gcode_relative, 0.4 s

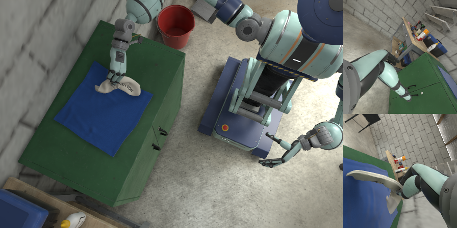R 498 -646 1034, 57 -30 -77, 75 57 33, 0, tips 14 40 123, 16 55 125, 7 45 63, -10 43 56. L 479 27 927, 7 -93 -36, -97 -14 19, 96, tips 15 12 123, 21 -106 124, 4 -106 125, -13 -107 122. Camera 784 -255 2058, -24 -11 -96, -40 91 -1

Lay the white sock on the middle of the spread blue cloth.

T1 G91 G1 X6.0 Y-7.2 Z0.5 A-0.6 B0.2 C-6.2 S0.1
